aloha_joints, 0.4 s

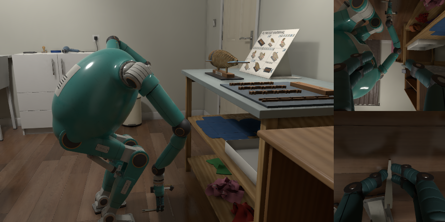R joints 77 30 -127 75 23 -36 -135, 234 -194 104, -1 -3 -100, -20 -98 4, 3, tips 0 -11 145, 12 10 146, -12 10 147. L joints 51 125 -46 105 -1 81 -39, 375 330 717, -22 -86 -46, 97 -25 1, 60, tips 0 39 146, 12 -38 147, -12 -38 146. Torso joints 167. Base. Camera -271 -1520 1017, 38 89 -24, 92 -39 -1
[0.885, 2.186, -0.798, 1.836, -0.013, 1.413, -0.683, 0.47, 0.000, 0.039, 0.146, 0.012, -0.038, 0.147, -0.012, -0.038, 0.146, 1.340, 0.525, -2.220, 1.307, 0.408, -0.632, -2.350, 0.03, 0.000, -0.011, 0.145, 0.012, 0.010, 0.146, -0.012, 0.010, 0.147, 0.167, 0.000, 0.000, 0.000]

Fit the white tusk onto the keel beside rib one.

[0.884, 2.186, -0.798, 1.836, -0.014, 1.413, -0.683, 0.47, 0.000, 0.040, 0.145, 0.012, -0.038, 0.147, -0.012, -0.038, 0.146, 1.385, 0.599, -2.222, 1.443, 0.380, -0.682, -2.329, 0.00, 0.000, -0.001, 0.141, 0.012, 0.004, 0.143, -0.012, 0.002, 0.143, 0.167, 0.000, 0.000, 0.000]
